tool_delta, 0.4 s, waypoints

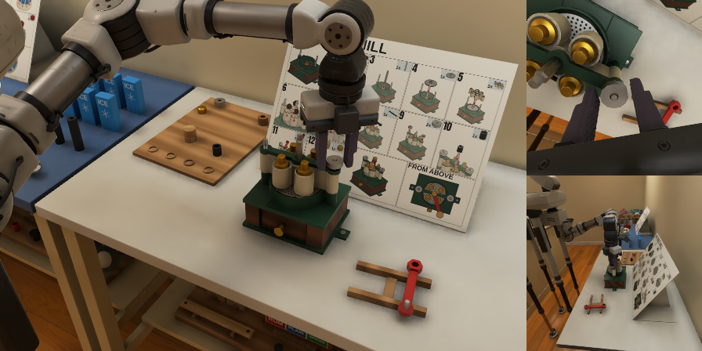R 110 490 694, 0 100 0, 98 0 19, 35. Base. Camera 645, -1 60 80, 100 1 0

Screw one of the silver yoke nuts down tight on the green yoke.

R500500500500500400500 B500500500
